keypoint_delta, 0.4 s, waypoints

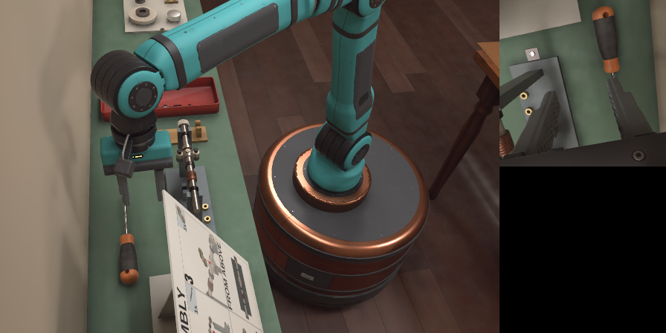R -136 690 521, 4 99 -16, -97 0 -23, 48. Camera 1684, 6 75 66, 100 -8 0

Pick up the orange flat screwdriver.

R468569461505497484506497482
